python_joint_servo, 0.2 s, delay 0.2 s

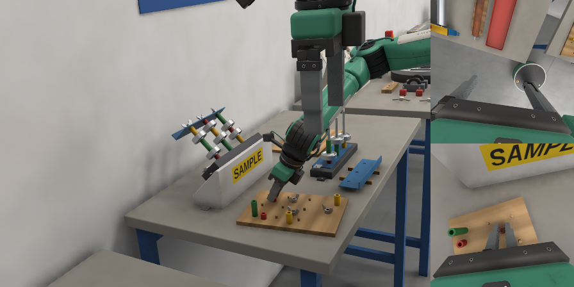R joints 80 11 -108 81 -128 66 91, 680 5 32, 46 -5 -88, -12 -99 0, 14. L joints 24 110 -5 103 113 -104 11, 392 580 453, 0 0 -100, 0 -100 0, 110. Torso joints 723. Base. Camera 264 1134 611, 43 -84 -32, -90 -43 -10
right.servo_j([1.389, 0.194, -1.887, 1.410, -2.228, 1.154, 1.595])
right.gripper.move(0.014)
left.servo_j([0.413, 1.927, -0.093, 1.799, 1.976, -1.811, 0.186])
left.gripper.move(0.110)
torso.move(0.723)
base.move(0.000, 0.000, 0.000)

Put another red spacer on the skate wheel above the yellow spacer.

right.servo_j([1.500, 0.276, -1.855, 1.555, -2.151, 1.225, 1.585])
right.gripper.move(0.000)
left.servo_j([0.412, 1.928, -0.091, 1.799, 1.977, -1.812, 0.187])
